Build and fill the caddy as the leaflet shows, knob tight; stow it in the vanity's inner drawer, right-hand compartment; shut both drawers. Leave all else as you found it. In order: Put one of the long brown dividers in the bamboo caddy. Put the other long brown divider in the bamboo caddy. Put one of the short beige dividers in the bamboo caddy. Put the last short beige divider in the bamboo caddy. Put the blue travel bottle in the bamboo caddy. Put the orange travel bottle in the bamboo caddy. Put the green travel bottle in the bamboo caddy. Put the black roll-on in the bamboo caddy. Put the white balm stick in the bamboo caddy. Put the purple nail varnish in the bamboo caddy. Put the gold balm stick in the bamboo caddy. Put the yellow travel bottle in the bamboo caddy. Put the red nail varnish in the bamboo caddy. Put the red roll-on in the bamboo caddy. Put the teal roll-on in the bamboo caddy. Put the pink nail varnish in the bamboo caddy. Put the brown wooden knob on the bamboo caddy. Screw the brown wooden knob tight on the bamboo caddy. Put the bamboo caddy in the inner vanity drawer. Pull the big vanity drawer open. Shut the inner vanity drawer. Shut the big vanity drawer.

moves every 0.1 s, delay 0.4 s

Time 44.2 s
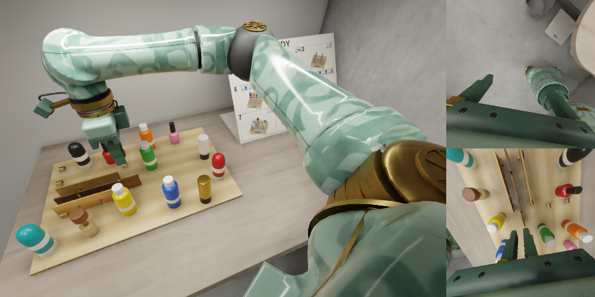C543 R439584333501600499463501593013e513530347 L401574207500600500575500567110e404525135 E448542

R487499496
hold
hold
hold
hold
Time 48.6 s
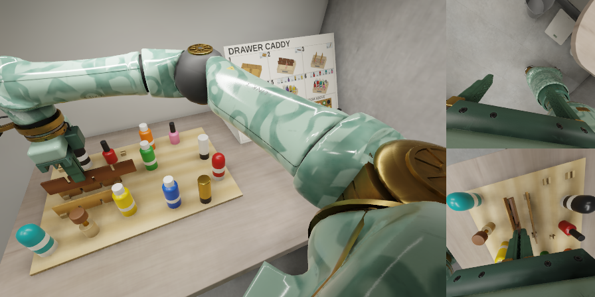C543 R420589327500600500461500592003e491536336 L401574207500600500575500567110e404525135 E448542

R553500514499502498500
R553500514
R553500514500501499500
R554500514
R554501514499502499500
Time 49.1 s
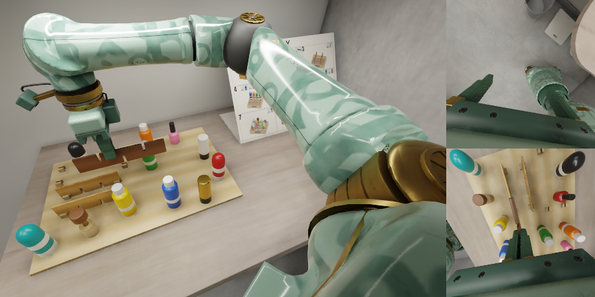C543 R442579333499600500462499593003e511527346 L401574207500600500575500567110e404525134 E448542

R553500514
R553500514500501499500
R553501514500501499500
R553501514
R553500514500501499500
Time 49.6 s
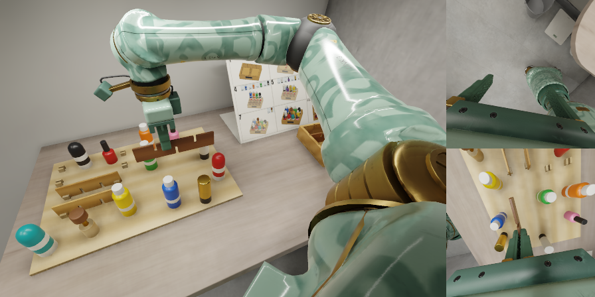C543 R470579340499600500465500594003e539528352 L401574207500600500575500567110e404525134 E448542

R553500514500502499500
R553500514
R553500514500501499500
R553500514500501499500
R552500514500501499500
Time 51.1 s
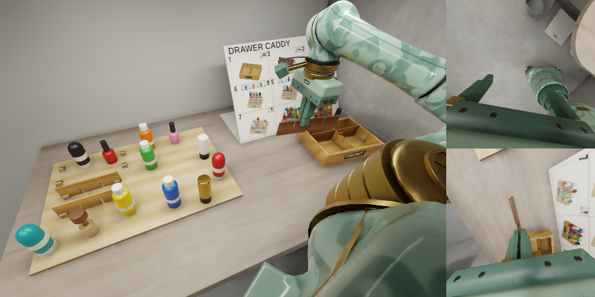C543 R554579363499600500471500596003e605546318 L401574206500600500575500567110e404524134 E448542

R541514511e504506491
R530522508501501499500
R516524504
R507521501
R502512500
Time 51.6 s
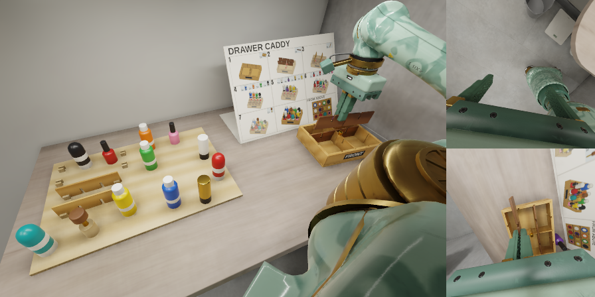C543 R582581371499600499473501596003e611545309 L401574207500600500575500567110e404525134 E448542

hold
hold
hold
R500500500501500497500
R500500501502500494500
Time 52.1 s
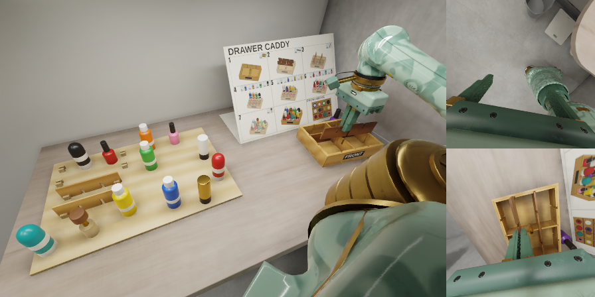C543 R588591373500600500474500596003e611552306 L401575207500600500575500567110e404525135 E448542

R500500501502500495500
hold
hold
R500503499
R500507499
R501508499500500499500e499507500
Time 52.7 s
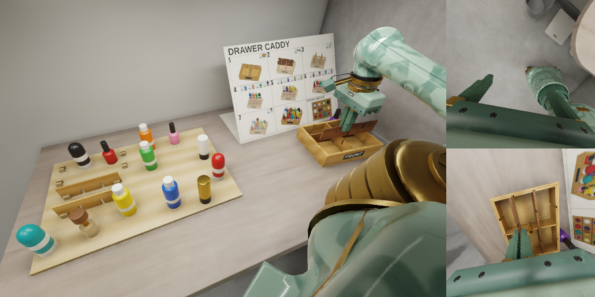C543 R588591373506600502474499596003e611551306 L401575207500600500575500567110e404525135 E448542

R501508499
R500508500
R500507500
hold
hold
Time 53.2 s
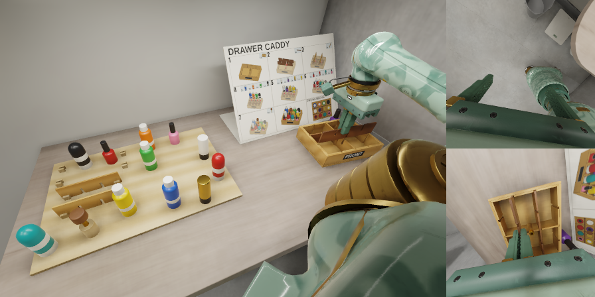C543 R588594373507600502474500596003e611553306 L401575207500600500575500567110e404525135 E448542

hold
R501507500
R501514500
R500517499
R500516499e498512498
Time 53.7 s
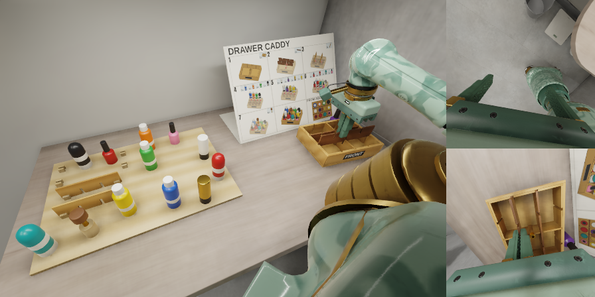C543 R588597373507600502474500596003e611554306 L401574207500600500575500567110e404525134 E448542

R500512500
R500509500
hold
hold
hold
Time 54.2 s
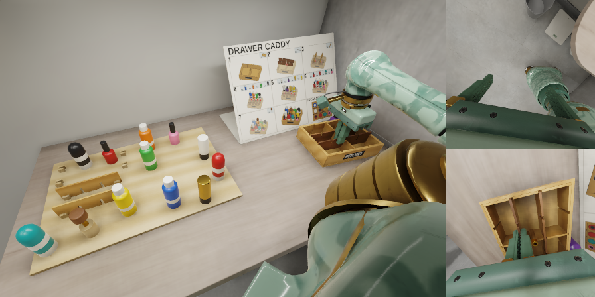C543 R588603373507600502473500596003e610558305 L401574207500600500575500567110e404525135 E448542

R500501499499500500517
R501498499
R501488500
R500477500
R497464499e503483504
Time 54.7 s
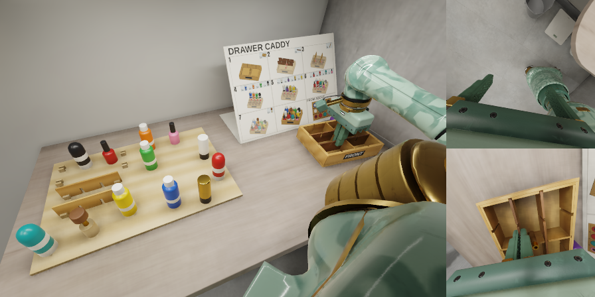C543 R588605373507600502473499596003e610559305 L401574207500600500575500567110e404525135 E448542

R492456497500500500504e501477505
R476464492e501476506
R459477488500499500500e498482509
R451489485500498501500
R447497484
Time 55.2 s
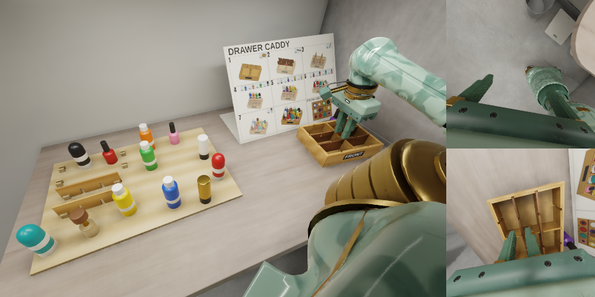C543 R587593373507600502474500596024e611554306 L401575207500600500575500567110e403525135 E448542

R446499483499499501500
R446500483499499501500e487492524
R446500483499498502500e484496526
R446500483e478495530
R445500483499499501500e474495533
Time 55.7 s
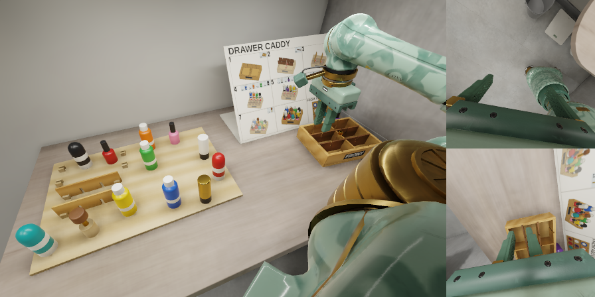C543 R564584365506600503472499596024e610544311 L401574207500600500575500567110e404525135 E448542

R445500483499498501500e471495533
R446500482e467497534
R447500483500499501500
R446499483500498502500
R446500483
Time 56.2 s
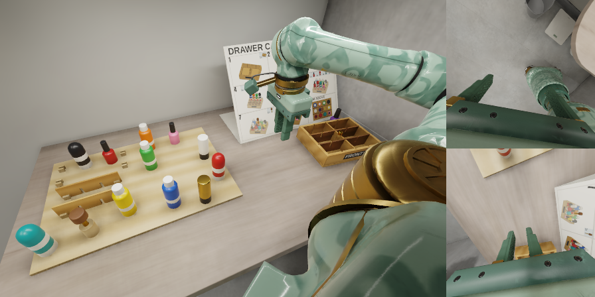C543 R535584356505600502469500595024e600540326 L401574207500600500575500567110e404525134 E448542

R447500484499499501500
R446499484499499501500
R445499483500498502500
R446499483500498502500
R447499483e445494509
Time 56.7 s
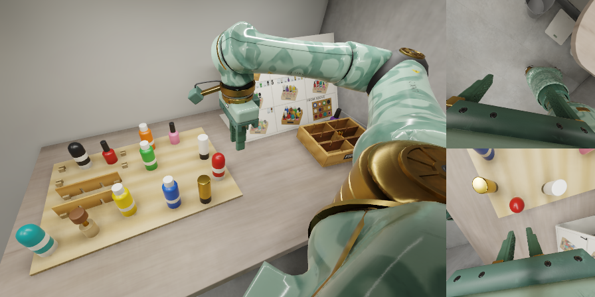C543 R506584347504600501467500594024e578539343 L401574207500600500575500567110e404525135 E448542

R447500483500499502500e446495505
R447500484500498502500
R447499484
R446499484500498502500
R446499483
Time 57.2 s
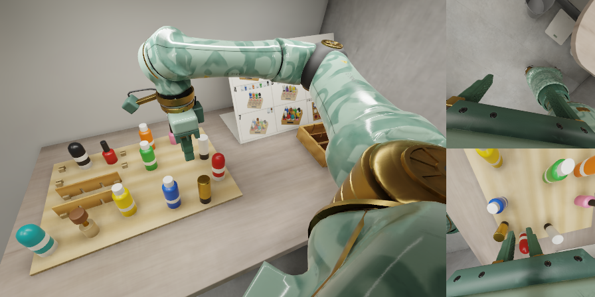C543 R476584338503600501464500593024e548539353 L401575207500600500575500567110e404525135 E448542

R446500483
R446500484500499502500
R448500485500498502500
R452499486
R463499489500499501500
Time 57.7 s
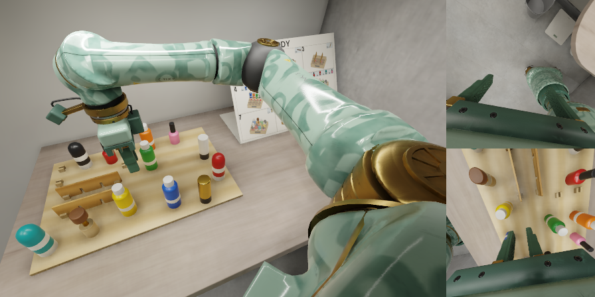C543 R448584329502600500461501592024e519537350 L401574207500600500575500567110e404525134 E448542

R474499492
R487500497
hold
hold
R501499500500499501500
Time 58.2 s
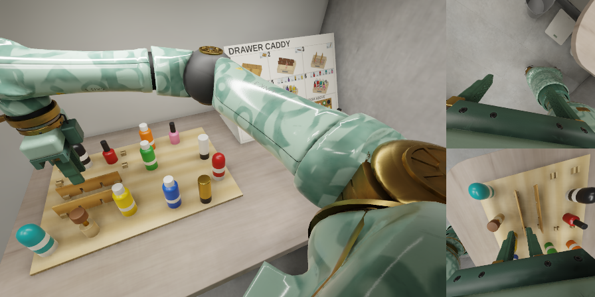C543 R424584321501600499459501591024e494537338 L401574207500600500575500567110e404525135 E448542

hold
hold
R501507501500501500500
R501516501
R501525501500501500500
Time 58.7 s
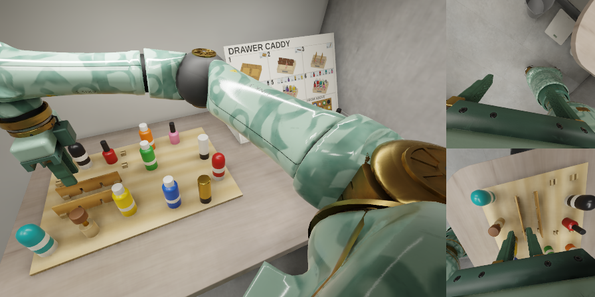C543 R421584321500600500459501591024e492537336 L401574207500600500575500567110e404525134 E448542

R501530500
R500530500
R500528500
R501522500
R501516499
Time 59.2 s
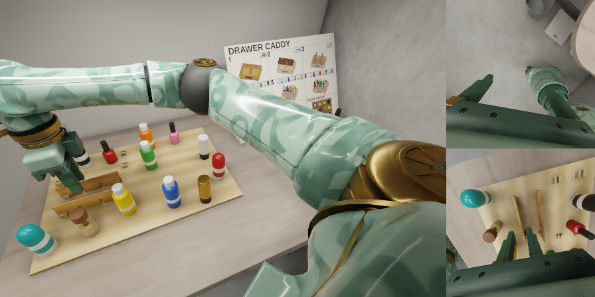C543 R422592321500600499460501592024e492541336 L401574207500600500575500567110e404525134 E448542

R501508500
hold
R500499500
R500499499500500500476
hold
